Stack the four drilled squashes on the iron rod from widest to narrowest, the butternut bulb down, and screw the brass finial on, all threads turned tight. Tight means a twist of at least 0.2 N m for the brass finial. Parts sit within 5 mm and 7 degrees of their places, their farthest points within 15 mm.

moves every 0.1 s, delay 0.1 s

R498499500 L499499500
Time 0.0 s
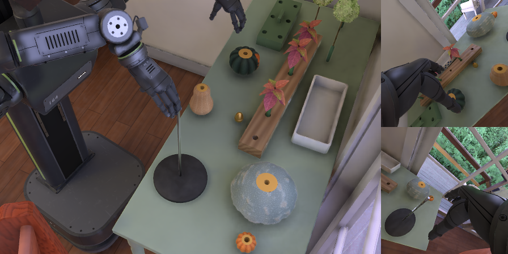C555 R486690402500600500582500443081t513490603i518589604m503590605r489590602l476588586e396645384 L531726507500600500418500557081t513510603i518411604m503410605r489410602l476412586e468715571

R498497500 L499496500
R498490500e501491500 L498490500e500491500
R499481499e501482500 L498480499e500482500
R499471499e501474500 L498471499e501474500
R498466499e501472501 L498466500e502470499
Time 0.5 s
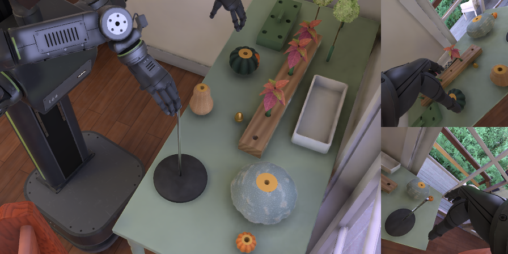C555 R486685402500600500582500443081t513490603i518589604m503590605r489590602l476588586e396641384 L531721507500600500418500557081t513510603i518411604m503410605r489410602l476412586e469711571

R498468500e501472501 L499468500e502471499
R498470500e501472501 L499470500e501472499
R498475500e501472500 L499474500e500473500
R498482500e501476500 L499481500e498476501
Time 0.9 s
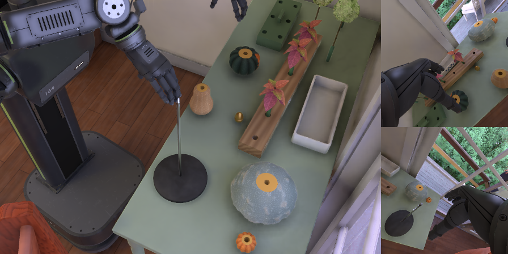C555 R486674402500600500582500443081t513490603i518589604m503590605r489590602l476588586e396632384 L531711507500600500418500557081t513510603i518411604m503410605r489410602l476412586e469702571

R498490499
hold
L498498499
hold
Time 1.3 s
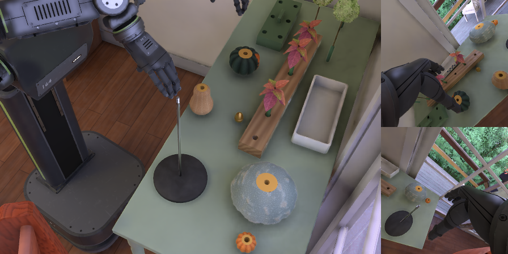C555 R486672402500600500582500443081t513490603i518589604m503590605r489590602l476588586e396628384 L531709507500600500418500557081t513510603i518411604m503410605r489410602l476412586e468698571

hold
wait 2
Lt509492502i501494497m500497500
Lt534471500i504484492m500487497r499493498l499498499
Lt547444486i509472481m501471489r496483492l494493495
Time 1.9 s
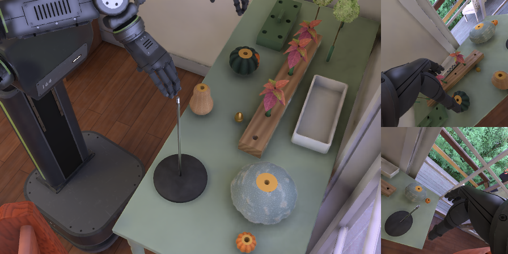C555 R486672401500600500582500443081t513490603i518589604m503590605r489590602l476588586e396628384 L531709507500600500418500557081t525502606i519406602m503406605r489408602l476412586e468698571

Lt536430470i509473478m501470485r494476486l489488489
Lt514445472i507484484m501475483r493476482l488488488
Lt498469482m501486488l489490488
Lt496487492i502495493m501492492r497490490l492494491
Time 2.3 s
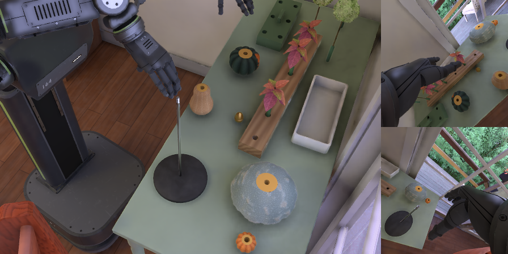C555 R486672401500600500582500443081t513490603i518589604m503590605r489590602l476588586e396628384 L531709507500600500418500557044t562433577i528382584m504372587r482380584l464400575e468698571

Lt496494496m500496495
Lt497496498
Lt498498499i500497496m500499499l499498497
L499501498498499501500l499498497
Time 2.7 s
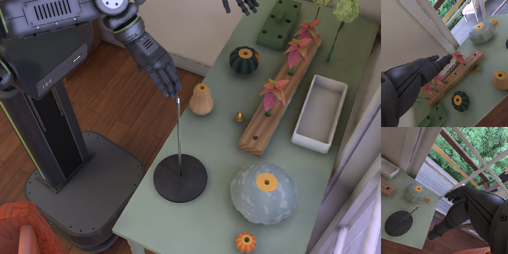C555 R486672401500600500582500443081t513490603i518589604m503590605r489590602l476588586e396628384 L531709507500600500418500557041t558427573i529380581m505368582r481377580l459398572e468698571

L499503497496497503500
L498506494494496505500e501506499
L498509492492494507500e504510497
L498510489490493508500e504513497
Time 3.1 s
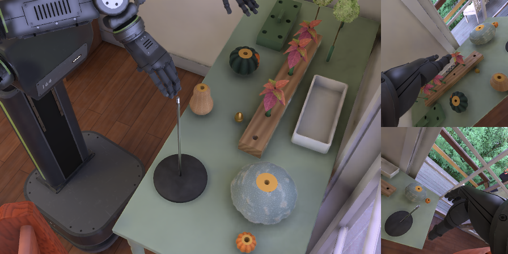C555 R486672401500600500582500443081t513490603i518589604m503590605r489590602l476588586e396628384 L531710506496600495416499555041t558427573i529379580m505368582r481377580l459397571e469699571

L498513486487492511500e506514495
L498514482485491513500e506515495
L497515478484490515500e507516494
L497516473483489517500e510516492
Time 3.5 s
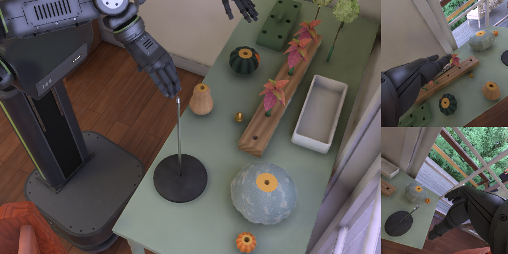C555 R486672402500600500582500443081t513490603i518589604m503590605r489590602l476588586e396628384 L530715501484597481412495547041t558427573i529379580m505368582r481377580l459397571e470704570

L496516469483489519500e512517490
L496516465482489521500e514518488
L495514460483489522500e516518486
L494513457483489523500e518516484
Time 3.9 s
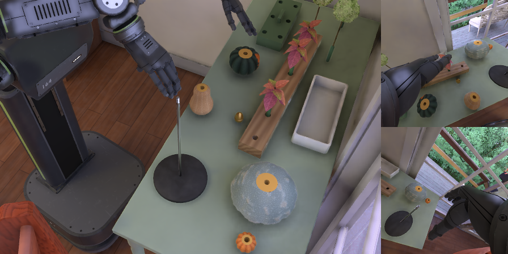C555 R486672401500600500582500443081t513490603i518589604m503590605r489590602l476588586e396628384 L528721488465584458409481537041t558427573i529379580m505368582r481377580l459397571e475710566

L492511454485490524500e519515483
L491510452486490525500e521512481
L490508451489490526500e523509479
L490506451491491526500e524505478
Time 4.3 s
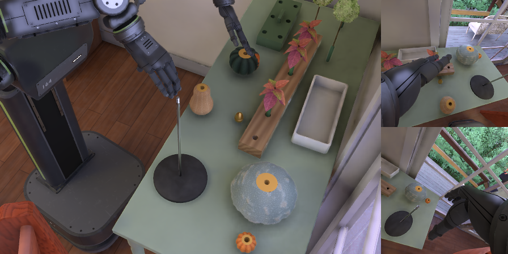C555 R486672401500600500582500443081t513490603i518589604m503590605r489590602l476588586e396628384 L526723474451566443413463532041t558427573i529379580m505368582r481377580l459397571e481714560

L489504452493491526500e524502478
L489504454496491525500e524498478
L488503457498491524500e523496478
L489503461500491522500e521490481
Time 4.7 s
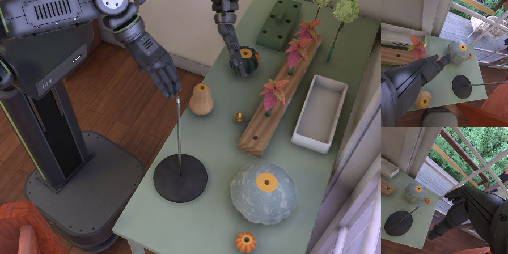C555 R486672401500600500582500443081t513490603i518589604m503590605r489590602l476588586e396628384 L521725457440544433426438526041t558427573i529379580m505368582r481377580l459397571e489713552

L490502465502491521500e519488483
L491503470504491519500e518486483
L493503475505490517500e516485485
L495503479506490515500e514485486
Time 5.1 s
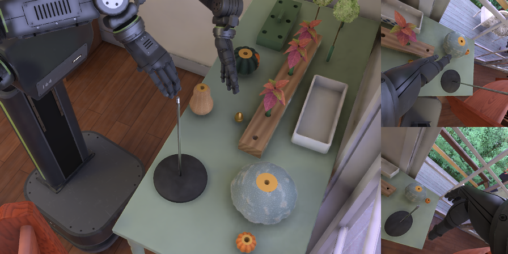C555 R486672401500600500582500443081t513490603i518589604m503590605r489590602l476588586e396628384 L519725447438534429438424518041t558427573i529379580m505368582r481377580l459397571e495709547

L496503484506490513500e512484488
L497503487506491511500e510484490
L498503490506492509500e508486492
L499502493505493507500e506487494
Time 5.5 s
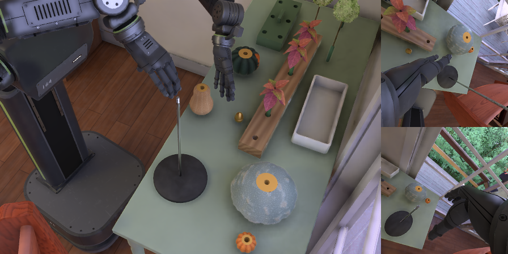C555 R486672401500600500582500443081t513490603i518589604m503590605r489590602l476588586e396628384 L518726441442530424450414505041t558427573i528379580m505368582r481377580l459397571e498704543

L500501495504494506500e505491494
L500501497503496504500e504493495
L499500498502497503500
hold
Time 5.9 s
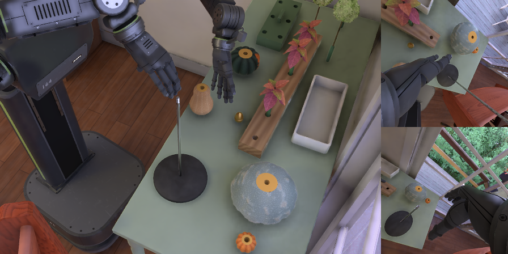C555 R486672401500600500582500443081t513490603i518589604m503590605r489590602l476588586e396628384 L518727440444530422455411499041t558427573i528379580m505368582r481377580l459397571e499701542

hold
hold
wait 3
L497499499
hold
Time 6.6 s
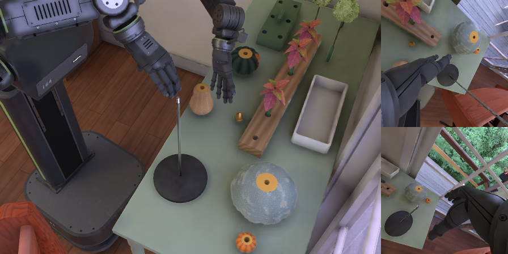C555 R486672401500600500582500443081t513490603i518589604m503590605r489590602l476588586e396628384 L518727440445530422455411498041t558427573i528379580m505368582r481377580l459397571e499701542

hold
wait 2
Rt503502501i500502499
Rt521514502i503512494m500508499r500503499
Rt543543494i506521488m501519495r498513495l497504498
